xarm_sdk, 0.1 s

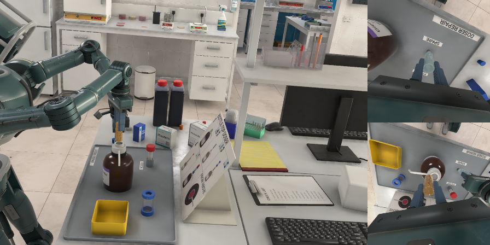R 476 -25 267, 1 0 -100, -48 87 0, 24. L 451 160 106, 0 0 -100, -16 99 0, 24. Base. Camera 629 -1419 891, 5 92 -39, 100 -2 9
right.set_servo_cartesian([476.5, -24.7, 267.0, -179.9, 0.6, -151.0])
right.set_gripper_position(185)
left.set_servo_cartesian([450.7, 159.7, 105.9, 179.8, 0.0, -170.6])
left.set_gripper_position(184)
base.move(0.0, 0.0, 0.0)

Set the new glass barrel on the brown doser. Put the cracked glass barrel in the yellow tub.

right.set_servo_cartesian([477.5, -55.7, 267.0, -180.2, 0.1, -155.0])
right.set_gripper_position(156)
left.set_servo_cartesian([451.7, 158.7, 145.9, 179.7, -0.1, -170.6])
left.set_gripper_position(155)
